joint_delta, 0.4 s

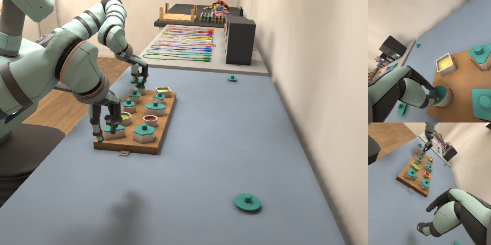R joints 76 95 -28 97 159 -102 -6, 503 -319 141, 0 0 -100, 34 94 0, 16, tips 12 19 104, 13 60 105, 6 36 62. L joints 137 81 -97 139 127 -124 170, 453 234 64, 1 1 -100, -69 -72 -1, 1, tips 13 -31 105, 13 -53 106, 5 -37 58. Torso joints 100. Base. Camera 702 -926 463, -6 90 -42, 99 9 5

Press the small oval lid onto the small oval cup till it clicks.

R503499500499501497502501t500500500i500501500m500500500 L502500499500500499500499t501494499i501507498m500500500 T499 B500500500
